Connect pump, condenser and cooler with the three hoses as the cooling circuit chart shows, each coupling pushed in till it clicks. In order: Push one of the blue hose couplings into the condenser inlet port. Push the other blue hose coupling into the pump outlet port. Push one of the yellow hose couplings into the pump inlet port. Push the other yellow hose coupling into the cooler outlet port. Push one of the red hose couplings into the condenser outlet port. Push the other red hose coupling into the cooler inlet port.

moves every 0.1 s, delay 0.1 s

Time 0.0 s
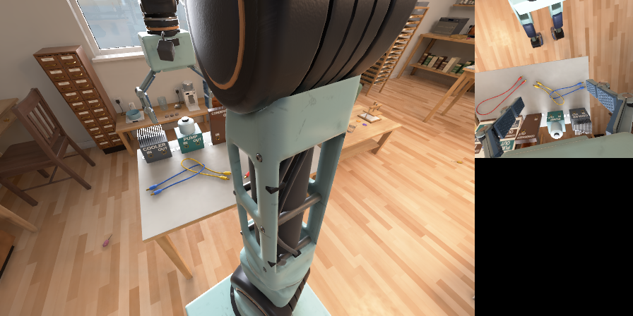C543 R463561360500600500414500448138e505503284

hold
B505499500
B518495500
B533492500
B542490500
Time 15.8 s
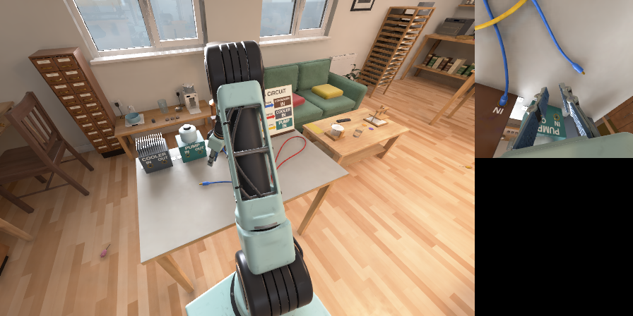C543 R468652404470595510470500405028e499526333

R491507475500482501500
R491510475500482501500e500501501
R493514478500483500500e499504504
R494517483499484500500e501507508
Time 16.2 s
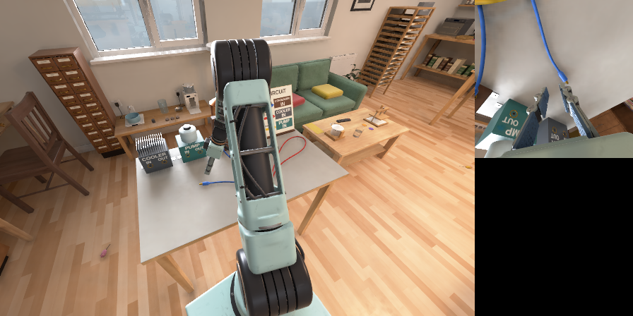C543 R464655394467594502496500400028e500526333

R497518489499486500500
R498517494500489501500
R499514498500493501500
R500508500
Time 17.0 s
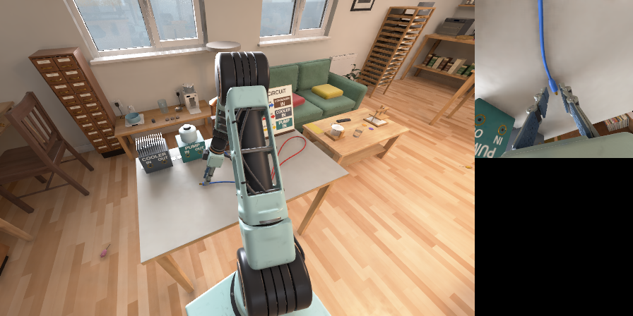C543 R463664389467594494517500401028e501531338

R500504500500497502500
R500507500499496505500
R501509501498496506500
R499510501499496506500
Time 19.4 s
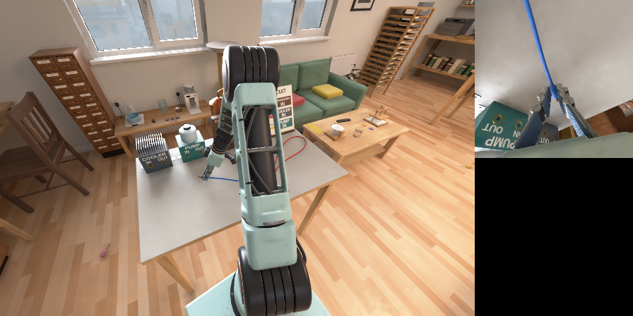C543 R462660392462592504490500401016e504527335

R497491511500518498500
R496493512500519498500
R495496513499519498500
R495498514499519498500e479500494
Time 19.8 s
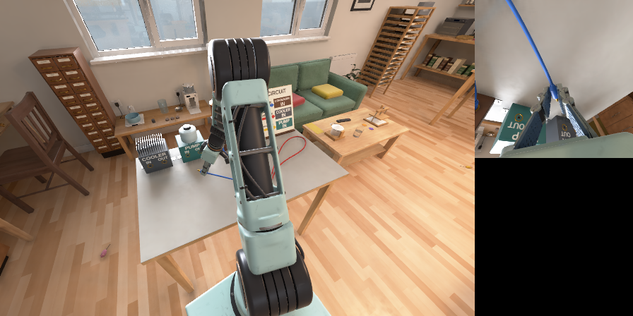C543 R461657397467593513462500407016e498525331

R496500514499519498500e478502495
R495500514500518498500e478503495
R495501514500518499500e478504496
R496502513499519499500
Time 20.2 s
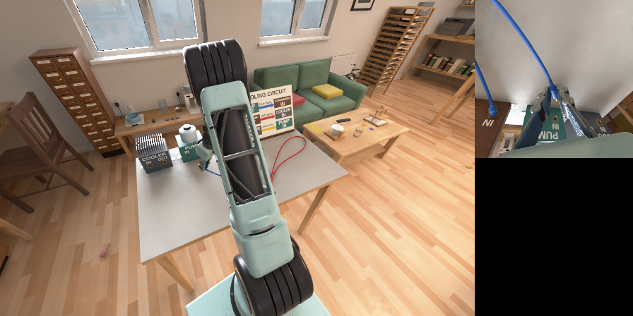C543 R459657403474594521438500422016e488527330

R495502513499519498500
R495503513499519498500
R495504513499519499500
R495505513499519499500
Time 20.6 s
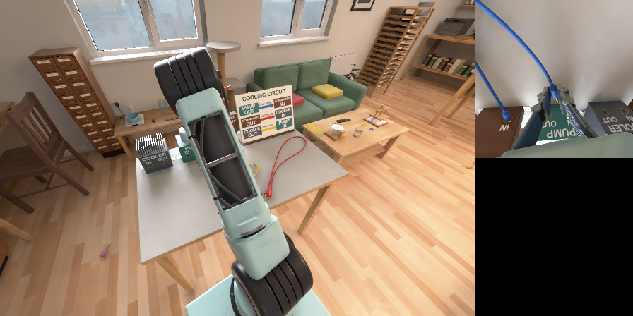C543 R457659410484595525416500445016e477531328

R494506513499516499500
R494506514499513499500
R493505516500508499500
R493504517
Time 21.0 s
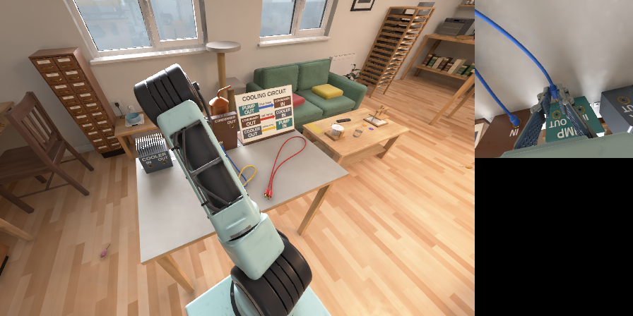C543 R454661415489596526409501459016e468538329

R495502511
R499500504500500501500
hold
R500500499
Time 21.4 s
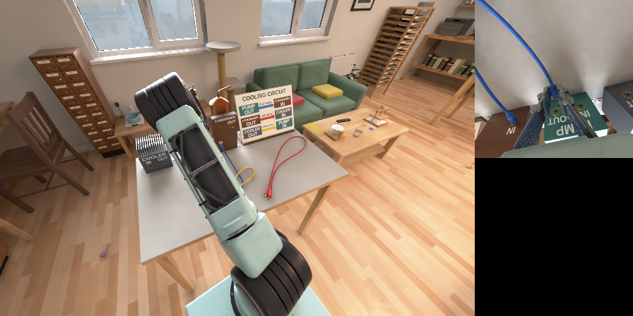C543 R453661418489596527408500460016e468540331

hold
hold
hold
hold
R501500504
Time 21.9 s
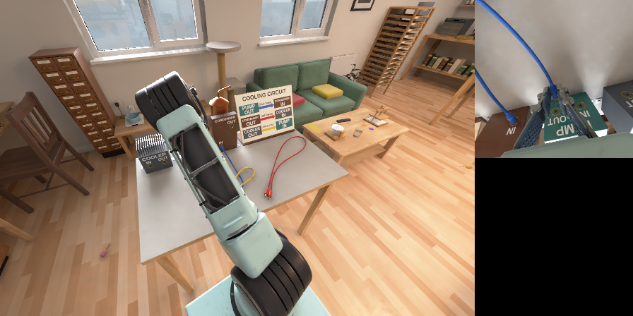C543 R453661418489596527409500460016e468540331

R501500509500501500500
R502500512
R501499514501501500500
R500499513501501501500
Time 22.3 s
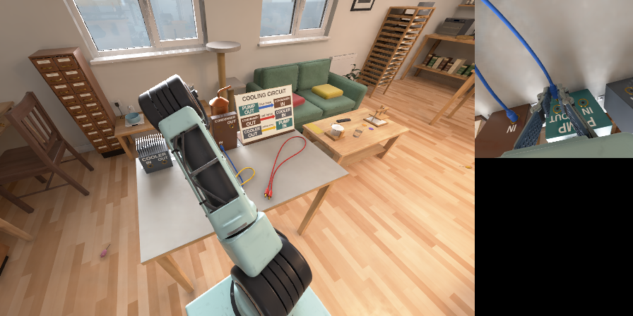C543 R453661423489596527408501461016e468543333

R499500511
R497500510
R496500509501501500500
R497500508
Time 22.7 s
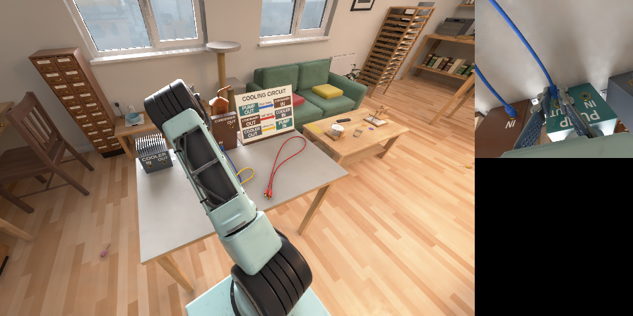C543 R453661427489595527408500461016e468546336

R496499508
R496499508
R496500510
R496499511
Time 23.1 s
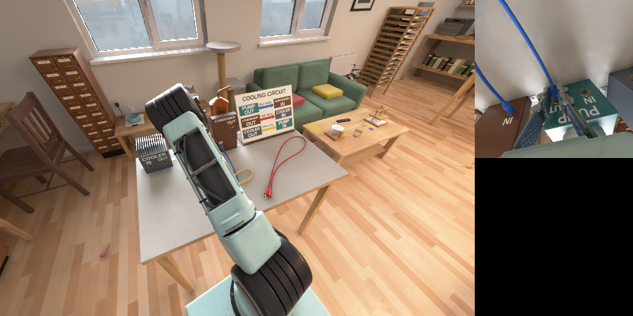C543 R451661431489596527408500462016e467548337

R496499511502500501500
R495499512
R494498514504500501500
R494498516
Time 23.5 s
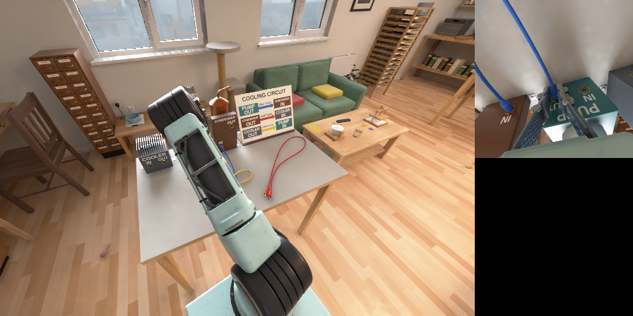C543 R450661432489596527408500461016e467550339

R495498514
hold
hold
R497499507503501501500
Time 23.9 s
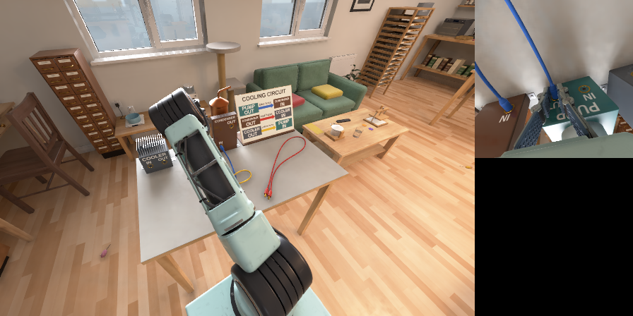C543 R450661433489596526408500461016e467550339

R498500502502501501512
R499500500
R499500500501500500500
R501501499500500500500
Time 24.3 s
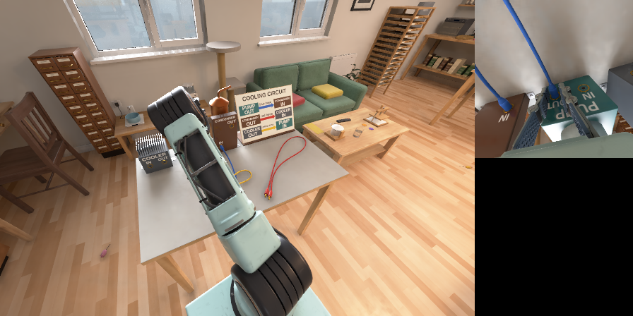C543 R450661432489595528408500461029e467549338

R501499499
R503491494e498492493
R505482488500499500500
R506480483500494500500
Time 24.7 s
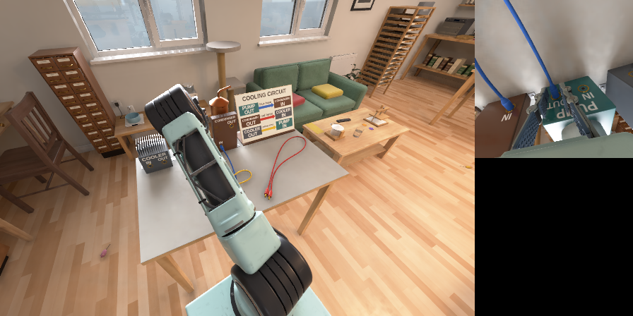C543 R451657429488595527408500461029e467545335

R507485482500488500500
R506490481500484499500
R506492480499482499500
R507494480499481500500
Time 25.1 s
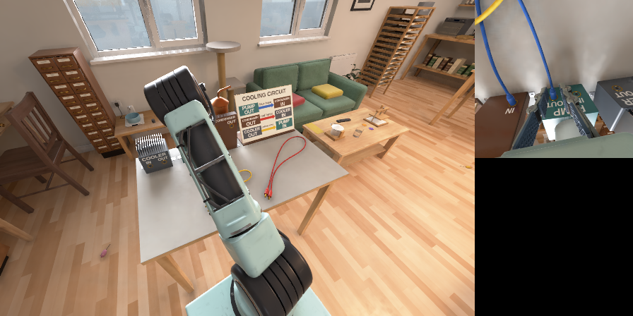C543 R454652421483595525419501442029e474536331

R507496480499481500500
R506497479499481500500
R506498479499481499500
R507500480499482499500
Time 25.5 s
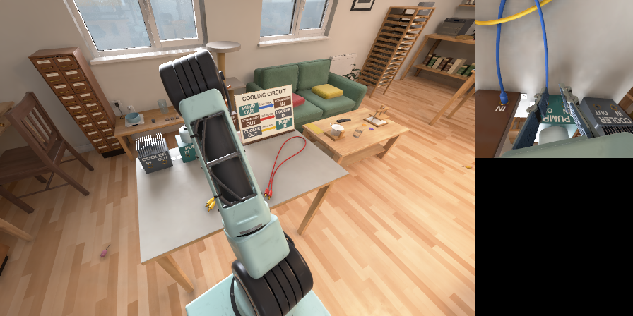C543 R457650412477596518439501421029e482530330

R506500479499482500500
R506501478499481500500
R507501479499481500500
R507501479499481500500
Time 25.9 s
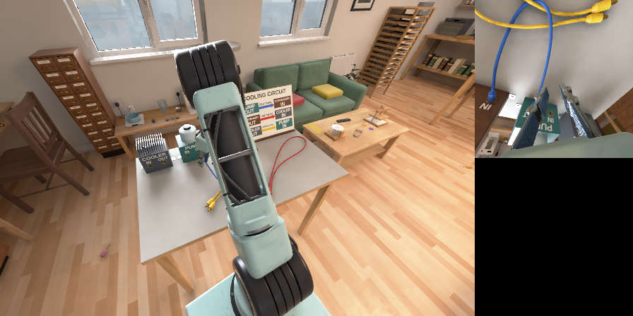C543 R459651403474596511463500407029e489526330

R507501479500481499500
R506501479500482499500e506495496
R506501479499482500500
R507501479499481500500
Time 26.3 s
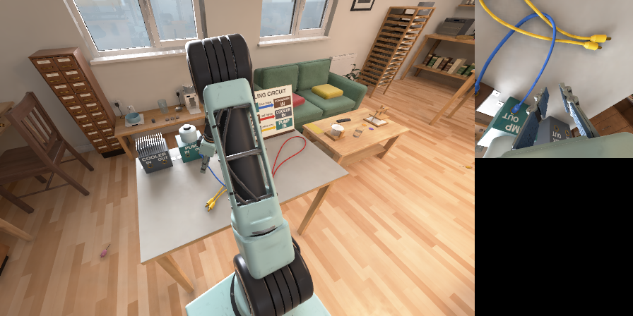C543 R462651393472596503491500400029e493524328

R507501479500481499500
R506501479500482499500
R506501479499482500500
R507502479499481500500
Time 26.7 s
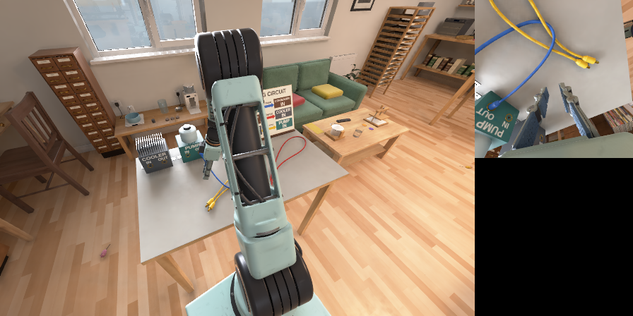C543 R465651384473596495519500402029e497522327

R507502479500481499500
R506503479500481499500
R506504480500482500500
R507507480499482500500
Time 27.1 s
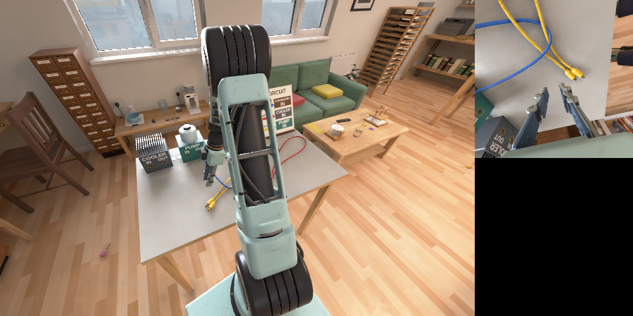C543 R468653375476596488546500411029e499520326

R506508480500481499500
R505511482500481499500
R505513484500482500500
R504515489500484500500e496507508
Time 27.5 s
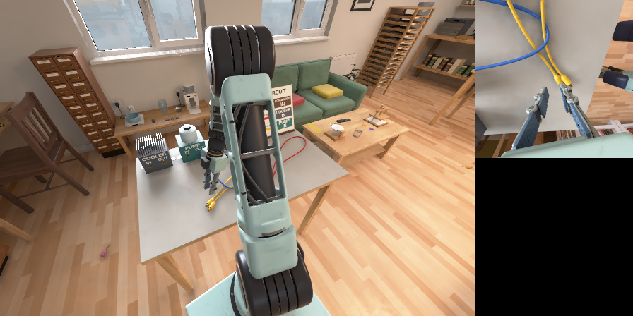C543 R470657367481596482569500428029e500521327

R502515494500486499500
R501515497500489499500
R501513499500492500500
R501508499
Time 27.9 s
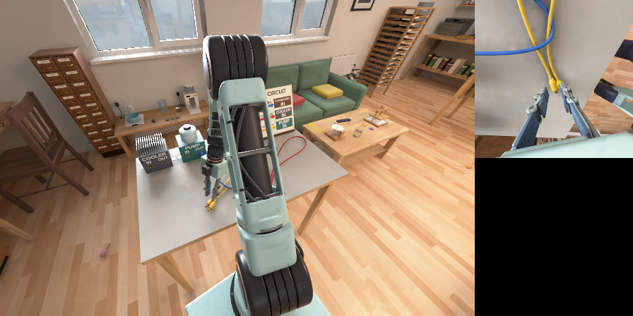C543 R471664365485597479581500441029e498525331

hold
R499500500500500500500
hold
hold
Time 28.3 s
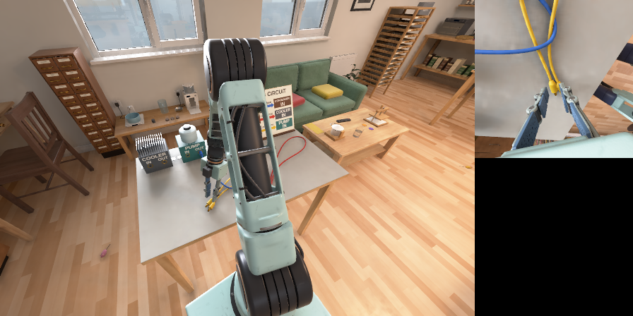C543 R471664365485597479581500442029e498525331

R501501502
R501502504
R501502505
R501502505
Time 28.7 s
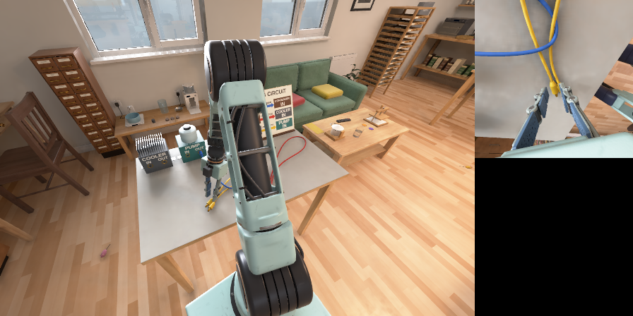C543 R471665366485597479581500442029e498526332

R502502505499500501500
R502502505
R501502506
R501502505
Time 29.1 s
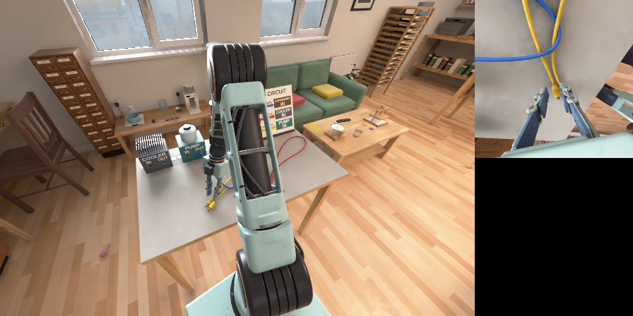C543 R472666369484596478581500442029e499528334

R501502505
R501502505
R501502506
R501502505500499500500
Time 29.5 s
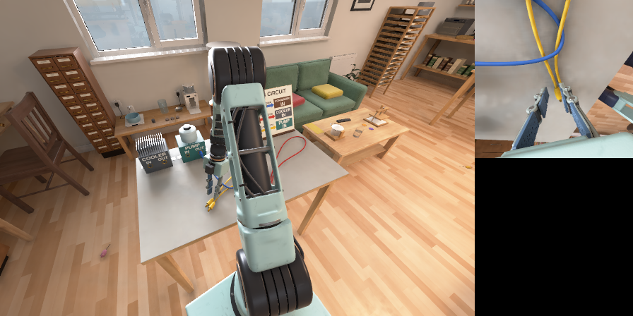C543 R472667371484596478581500442029e499529336

R501503505
R501503505499500501500
R501504503
R500505501500500500500
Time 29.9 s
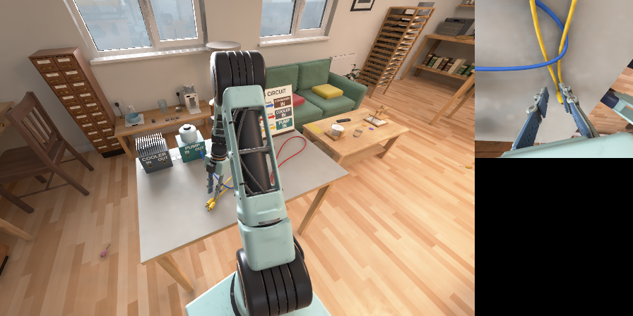C543 R473668373483596476582500442029e499531338

R500505500
R500506500
R500506500
R500500500
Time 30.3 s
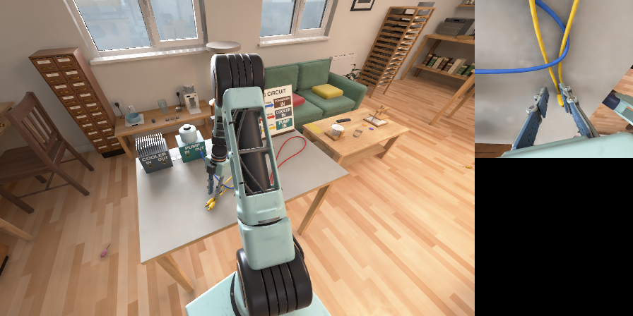C543 R472670373484596477582500442029e499532339

hold
hold
hold
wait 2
R504500497
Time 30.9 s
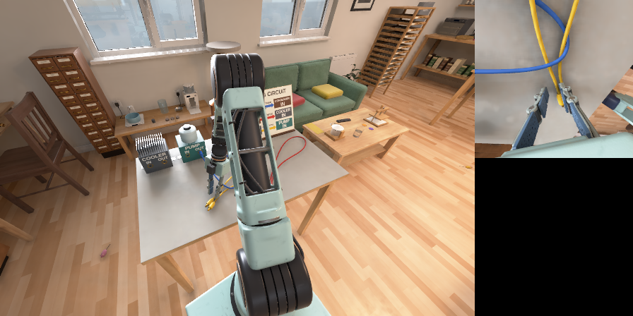C543 R473669373484596477582500442029e499532339

R508500494
R510500493
R509499494
R504499495
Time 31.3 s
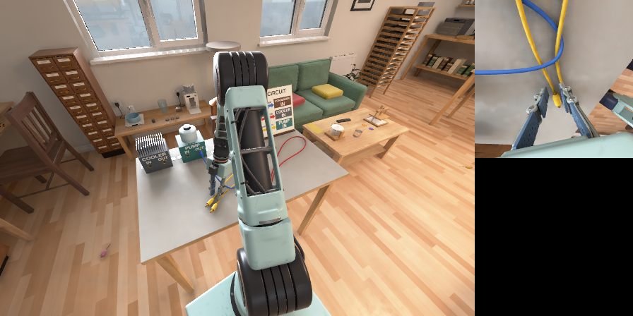C543 R476669371484596477582500442029e501530338

R499499496
R492498493
R487497489500500500500
R485497489
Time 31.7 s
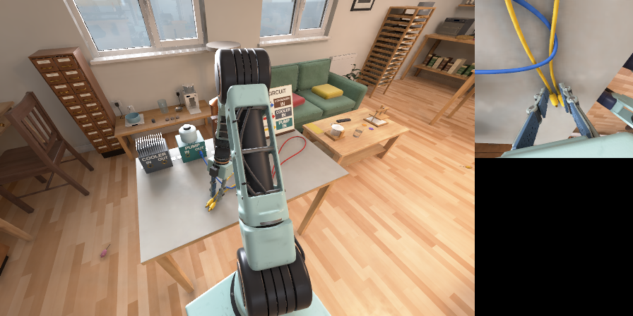C543 R474669368484596477582500442029e500529336

R487497491
R492498494
hold
hold
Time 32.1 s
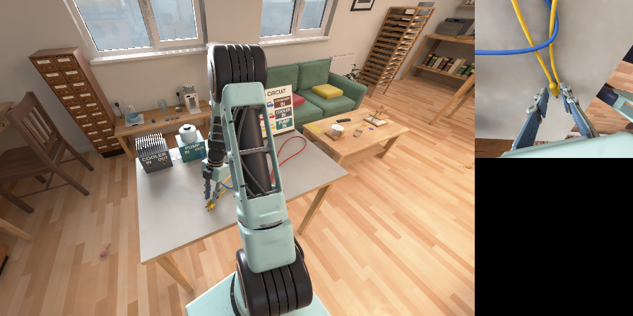C543 R470668364484596477582500442029e499527334

hold
R501500501
R502500504
R502500505
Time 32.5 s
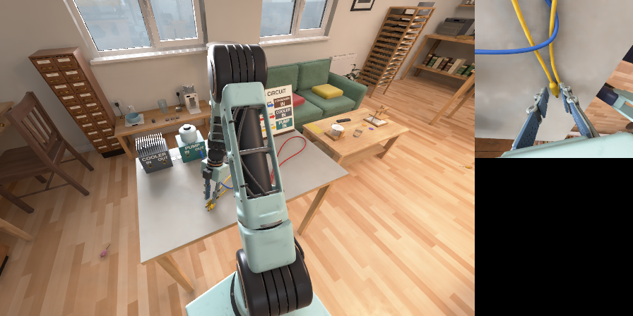C543 R470668365484596477582500442029e499528335

R502499505
R502499505500499500500
R503500506
R502500505
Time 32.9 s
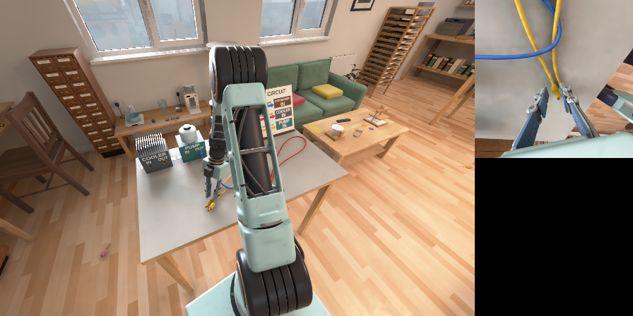C543 R471667367484596477582500443029e499529336

R502499505
R502499505
R503500506
R503500506500499500500
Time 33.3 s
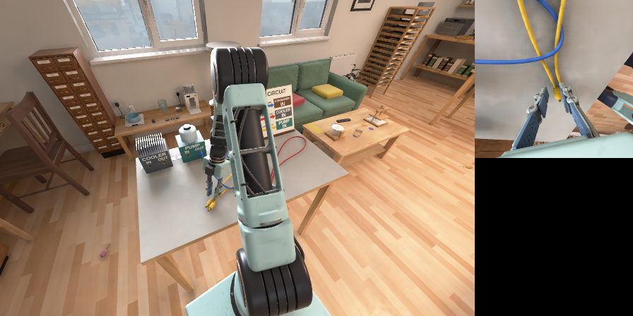C543 R472667370484596477582500443029e500529336

R502500505
R502500504
R502500505
R502500506
